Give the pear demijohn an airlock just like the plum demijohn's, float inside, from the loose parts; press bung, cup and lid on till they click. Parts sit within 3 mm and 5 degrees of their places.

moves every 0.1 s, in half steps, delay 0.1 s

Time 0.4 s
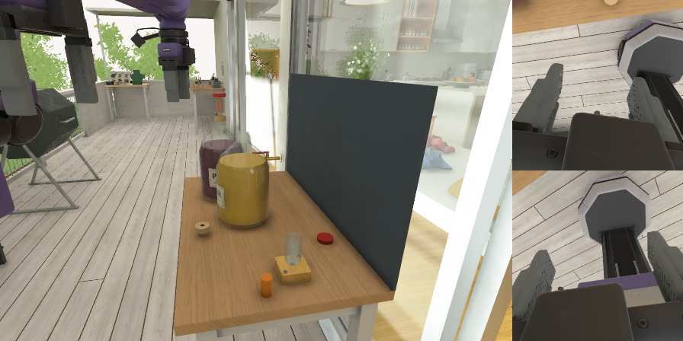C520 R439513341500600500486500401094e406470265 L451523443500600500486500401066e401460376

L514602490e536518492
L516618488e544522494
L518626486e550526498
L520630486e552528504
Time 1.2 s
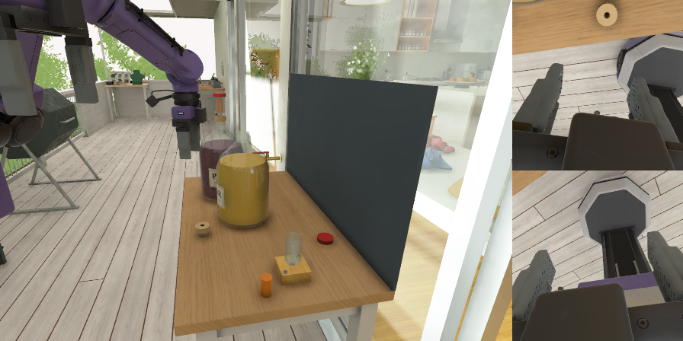C520 R439513341500600500486500401094e406470265 L456561439500600500486500401066e414467377

L520634486e562544526
L518634486e562550530
L514626490e560550532
L512616492e554550532
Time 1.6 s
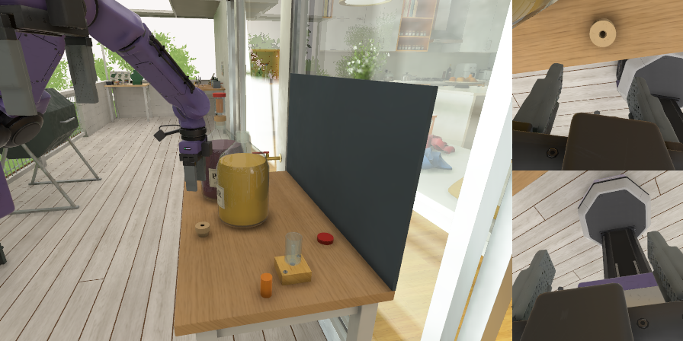C520 R439513341500600500486500401094e406470265 L459583437499600500486500401066e425474381

L508596494e544544530
L504576496e534536526
L502552496
hold
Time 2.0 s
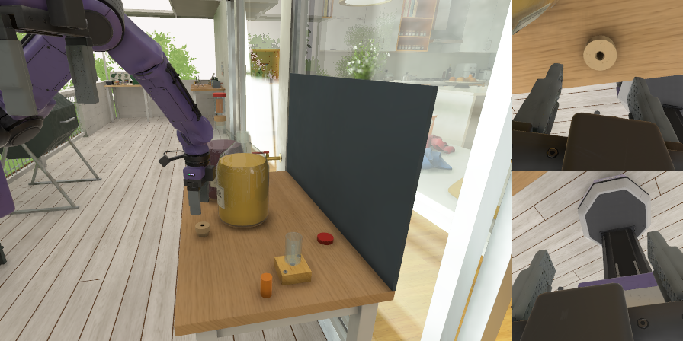C520 R439513341500600500486500401094e406470265 L460598436499600500486500401066e433481385

hold
hold
hold
L502520500
L504542500
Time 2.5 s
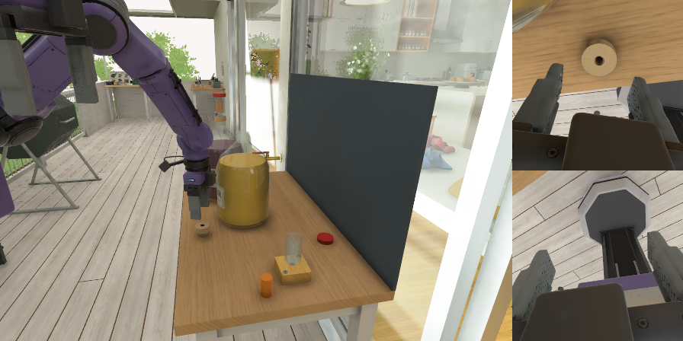C520 R439513341500600500486500401094e406470265 L461601436500600500486500401066e434483387

L504560498
L504564498
L502556498e522536518
L502544498
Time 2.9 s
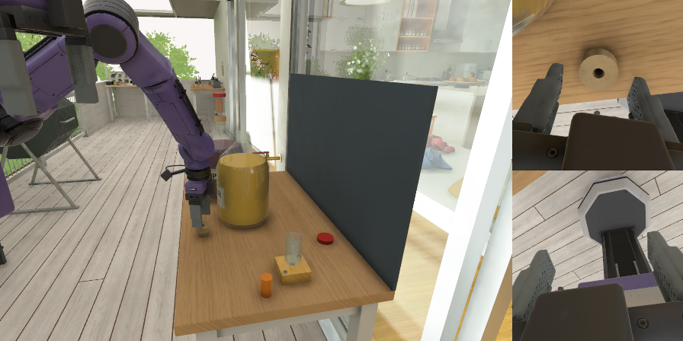C520 R439513341500600500486500401094e406470265 L461608436500600500486500401066e437487390

hold
L502512500
hold
L500502500500500500460
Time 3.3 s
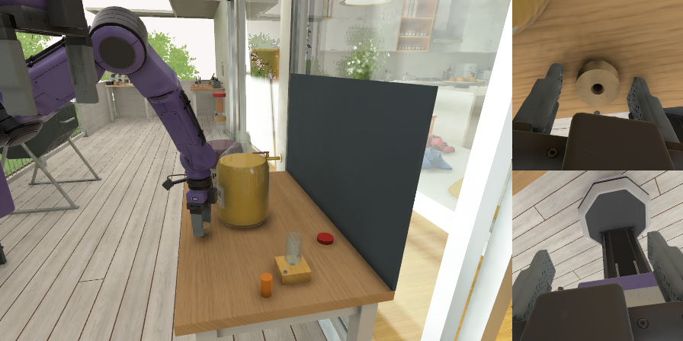C520 R439513341500600500486500401094e406470265 L461614435500600500486500401066e439491391

L500500500500500500460
L500500500500500500460
L500500500500500500490
L500500500500500500490
L498500500500500500490
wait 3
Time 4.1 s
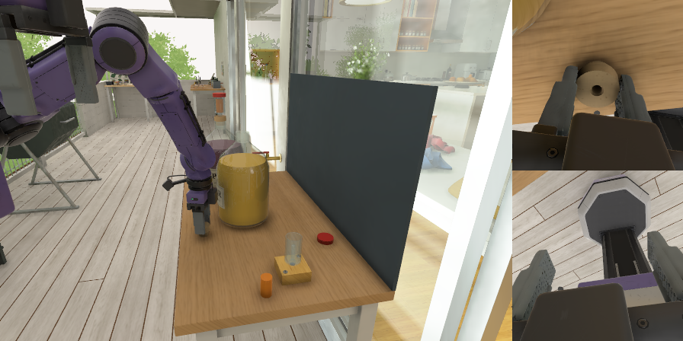C520 R439513341500600500486500401094e406470265 L461614435500600500486500401040e439491392

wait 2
L500480498
L500458500
L502428500500498500500
L502404502500494500500e464450462
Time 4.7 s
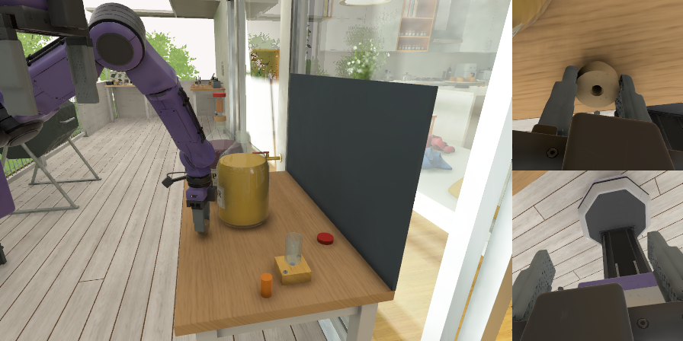C520 R439513341500600500486500401094e406470265 L462611435500600500486500401040e439489391

L504386504500486500500e456446454
L506372504500480500500e450446450
L506364506500476500500e448448454
L506360506500474502500e446450458
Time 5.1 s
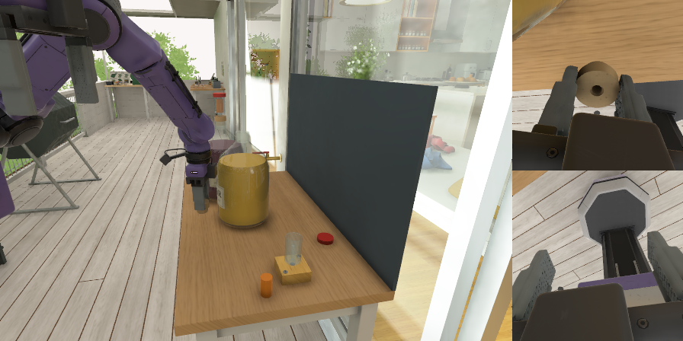C520 R439513341500600500486500401094e406470265 L462593436501600500494500400040e432481385

L506360508500470502500e448456464
L508360508500468502500e444454480
L512362510498468500500e444454494
L514362514498468500500
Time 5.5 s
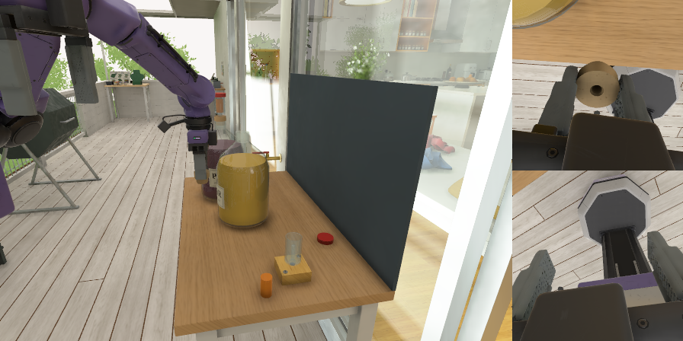C520 R439513341500600500486500401094e406470265 L464570437500600500510500401040e423473378

L520364522500468500500
L530368532500468502500
L546378544500468502500
L560392558500470502500
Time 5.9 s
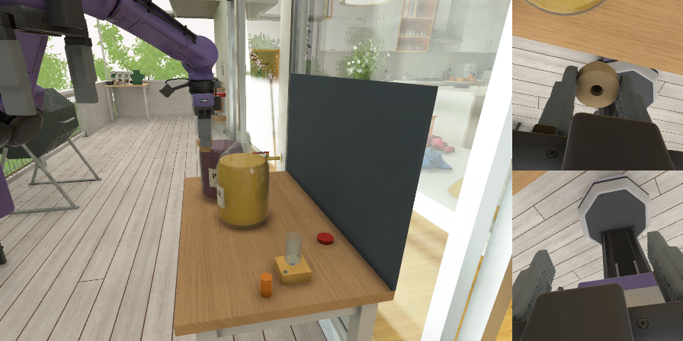C520 R439513341500600500486500401094e406470265 L467548441500600500527500404040e416467379

L574414572500472500500e536514574
L584436582500476500500
L586460582500482498500
L582478578
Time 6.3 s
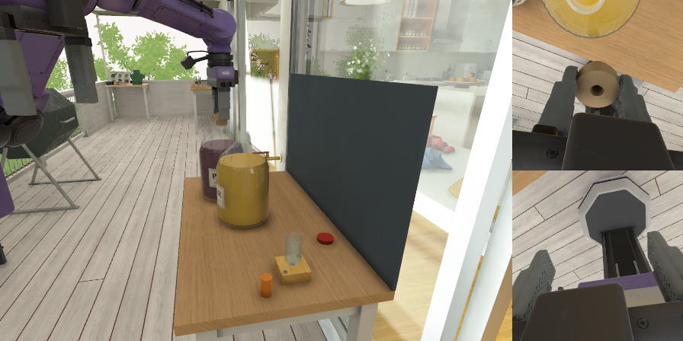C520 R439513341500600500486500401094e406470265 L479534451499600500541500409040e420468390

L568492566500494498500
L552500552
L532502532
hold
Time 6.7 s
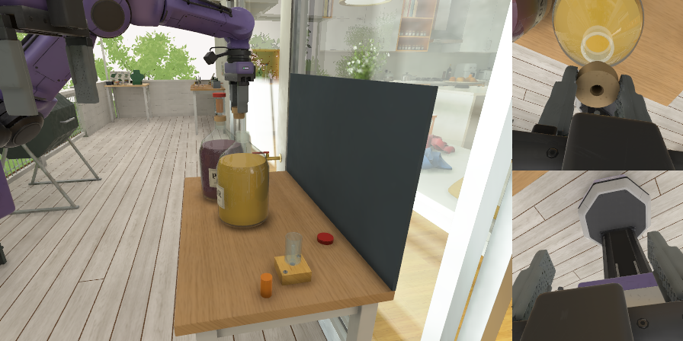C520 R439513341500600500486500401094e406470265 L489533462500600500545500411040e427475404

L506500504
hold
hold
hold
L500514500
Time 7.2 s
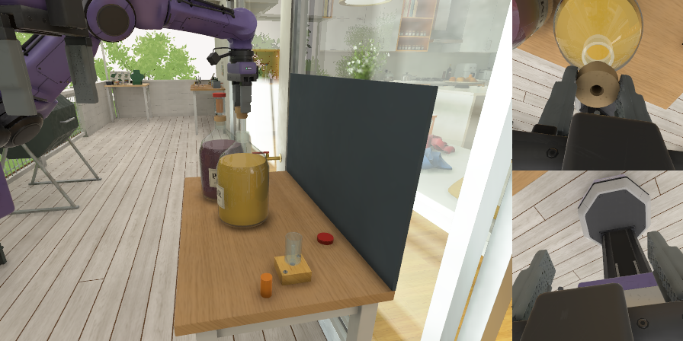C520 R439513341500600500486500401094e406470265 L490533463500600500545500411040e428476407

L500526500
L500538498
L500542498
L500540498
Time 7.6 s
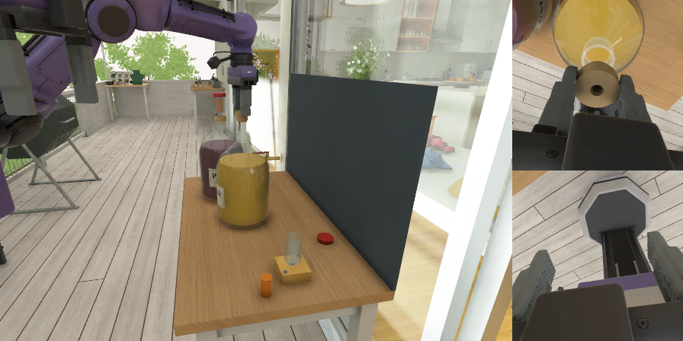C520 R439513341500600500486500401094e406470265 L490536463500600500545500411040e428477407

L500536498e512510488
L500528500
L500524500
L500522500
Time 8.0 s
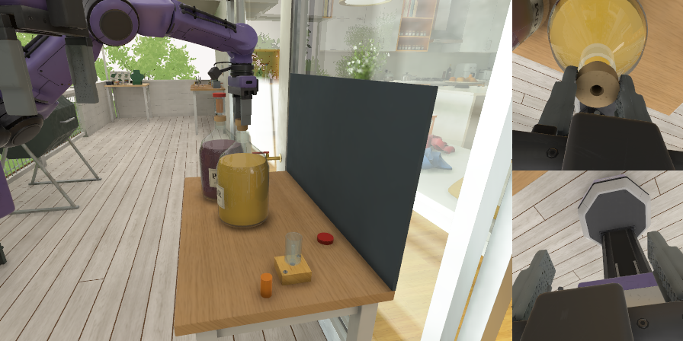C520 R439513341500600500486500401094e406470265 L490542463500600500545500411040e430478405

L500522500
L498522500
L500526500
L500530500
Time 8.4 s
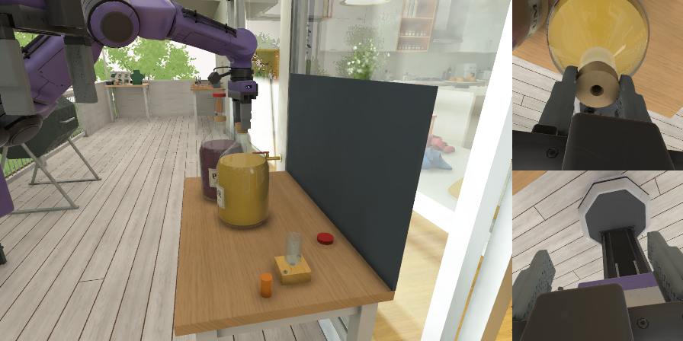C520 R439513341500600500486500401094e406470265 L490545463501600500545500411040e431479405

L500530500
L500532500
hold
L500514500
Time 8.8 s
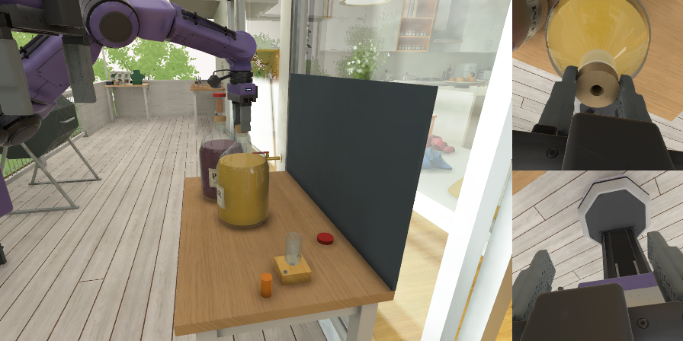C520 R439513341500600500486500401094e406470265 L490547463501600501545500411040e431479404

L500500500
L500496500
hold
L500496500500500500500
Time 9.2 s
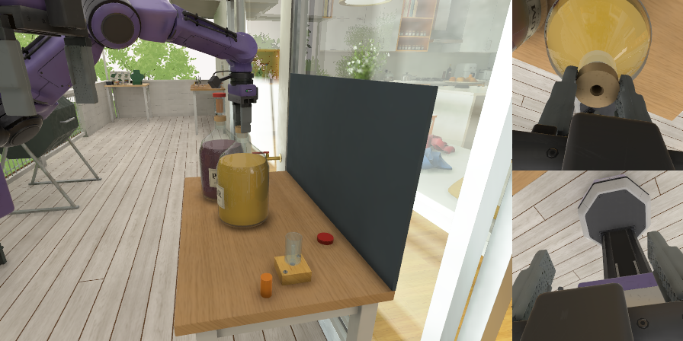C520 R439514341500600500486500401094e406470265 L490547463500600500545500411040e431479405

hold
hold
L500496500500500500530
hold
hold
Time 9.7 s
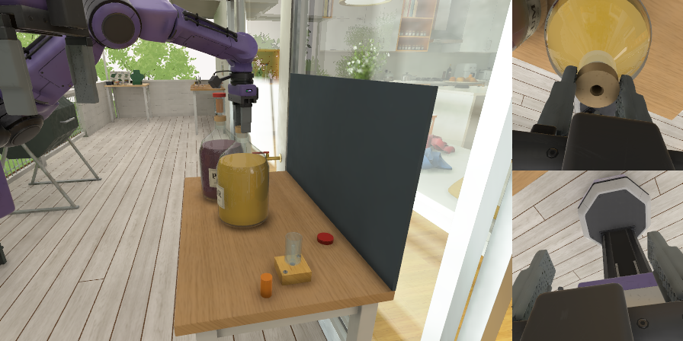C520 R439513341500600500486500401094e406470265 L490547463500600500545500411054e431479405

hold
L500498498
L500488498
L500472498
L500456500
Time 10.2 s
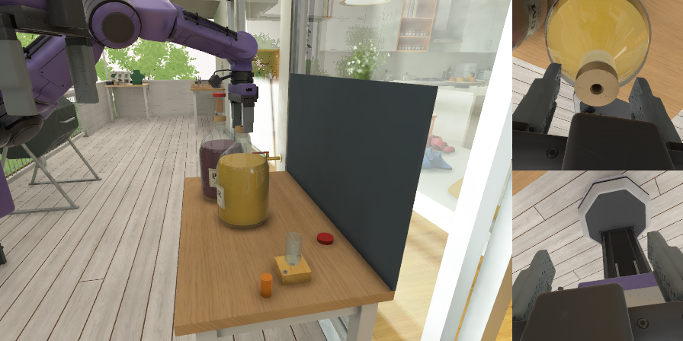C520 R439513341500600500486500401094e406470265 L490546463500600500545500411070e431479405

L500444500
L498446500
L500454500
L500472500
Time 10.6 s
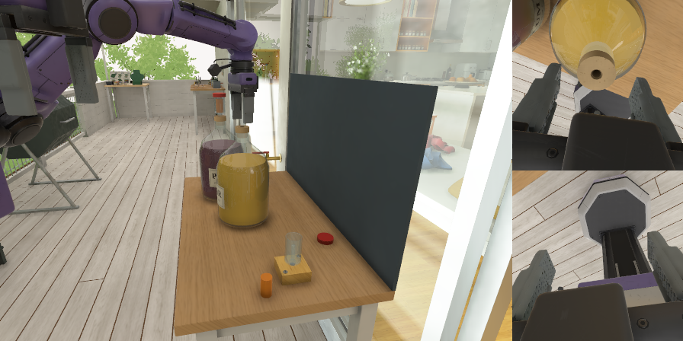C520 R439513341500600500486500401094e406470265 L491538463500600500545500411070e429477406

L500486500
hold
hold
B500500499
B502500492
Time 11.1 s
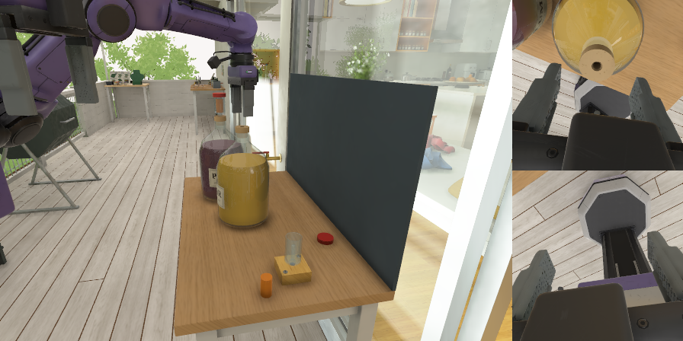C520 R439513341500600500486500401094e406470265 L490535463500600500545500411070e428476407

B505500479
L502500496 B509500463
R504500494 L506500494 B513499449
B516499438
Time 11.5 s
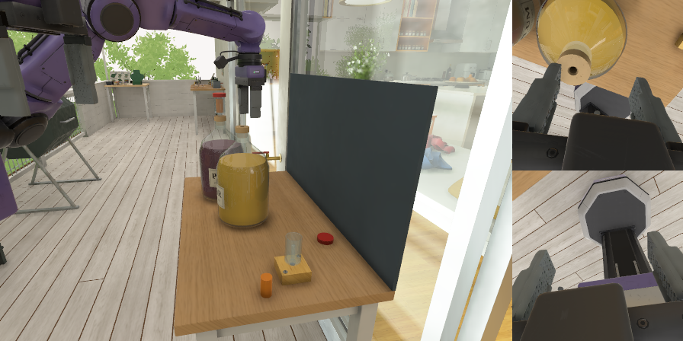C520 R441513337500600500481500402094e404470262 L498535455500600500540499408070e434476402

R502500494 L504498494 B518499431
B519499426
L500498498 B519499424
R498500498 B519499426
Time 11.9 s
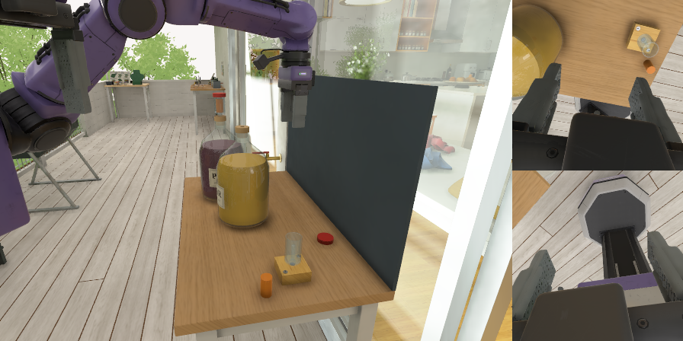C520 R446513317500600500463500407094e395470251 L526535422500600500522500402070e452476383

R498500498 B517499432
L498500500 B515499441
B512499453
B509500467
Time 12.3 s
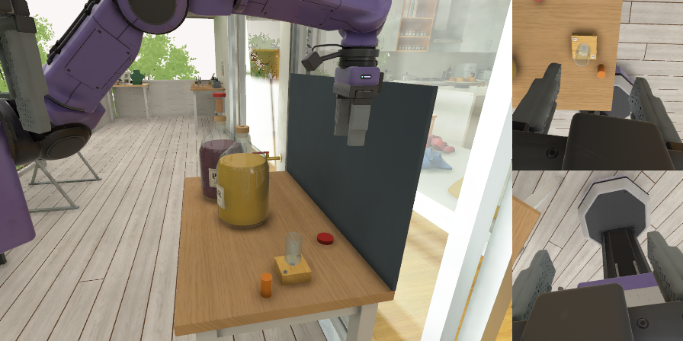C520 R448514296500600500445500416094e384470242 L547535383500600500502500400070e466477360

L498498506 B505500483
R500498506
L498500508
hold
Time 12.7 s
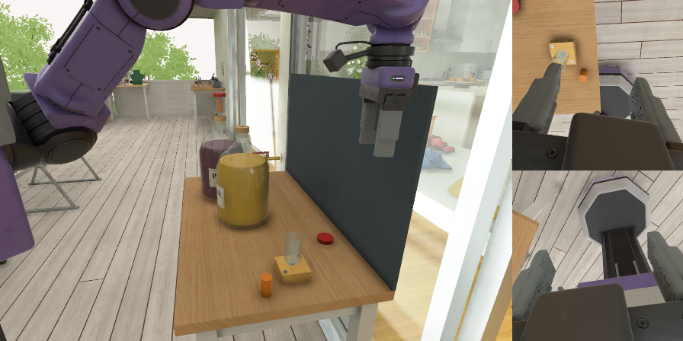C520 R447513289500600500440500420094e381470239 L551535370500600500496500400070e469477352

L498500502
hold
hold
hold
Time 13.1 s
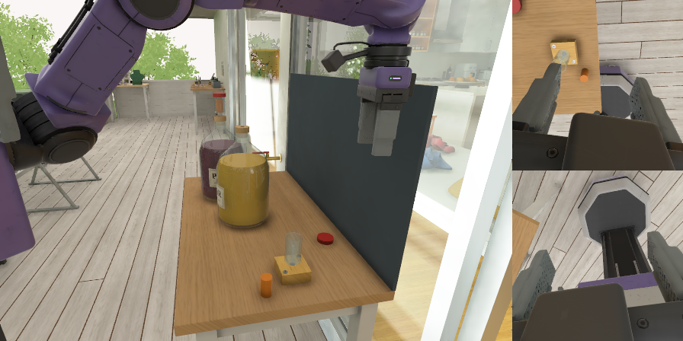C520 R447513290500600500440500420094e381470240 L551535372500600500496500400070e469476353

L498502502500500500493
L488514508500498500500
L478528514500496500500
L462550524500492500500
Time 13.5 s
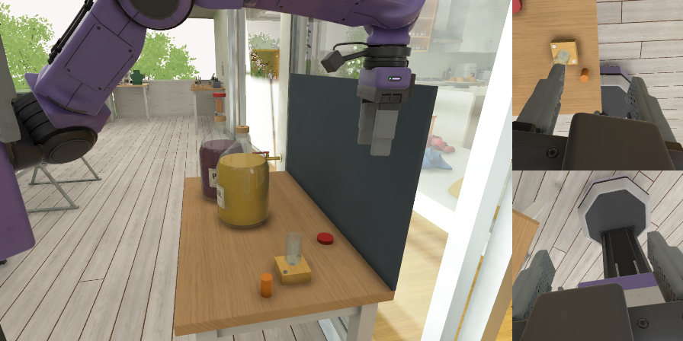C520 R447513290500600500440500420094e381470240 L551535372500600500496500400063e469476353

L448566534500488500500
L436582542500484500500
L428594548500480500500e482492474
L424600550500478500500e488498476
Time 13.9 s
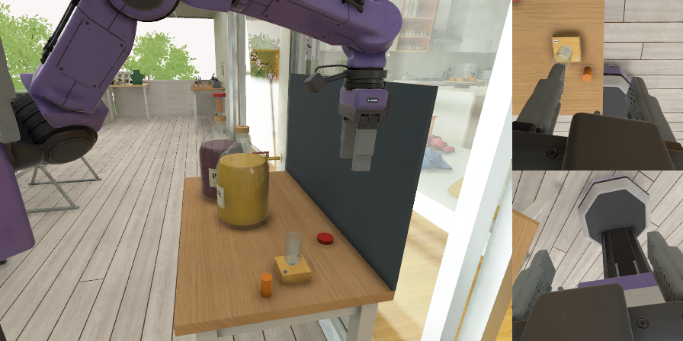C520 R447513290500600500440500420094e381470240 L544545376500600500502500400063e466474350

L422602552502478500500e494502480
L424604550502478500500e502506488
L430606546502480500500e510512496
L442604538500486500500e520518502
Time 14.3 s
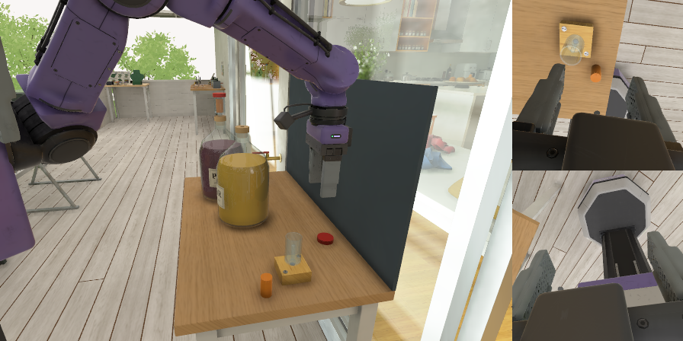C520 R447513290500600500440500420094e381470240 L532561385500600500514500401063e464474346

L454598530500490500500
L470584518
L484566510
L492542504
